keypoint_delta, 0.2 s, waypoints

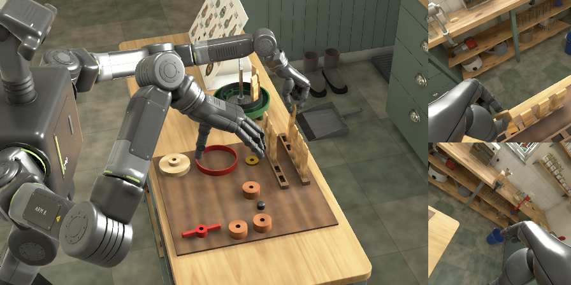R -5 843 1051, 7 100 -6, 100 -7 6, 96, tips 15 -12 123, 21 106 124, 4 106 125, -13 107 122, -28 104 102. L 192 1192 1672, -9 94 -32, -98 -14 -14, 0, tips 15 -36 124, 17 -54 126, 6 -44 69, -10 -40 61, -21 -39 55. Base. Camera 1357, -2 62 79, 100 4 0

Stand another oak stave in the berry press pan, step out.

R500500500 L500499500496500500505501501t502489496i502511496m500500498r500500498l500500498 B500500500
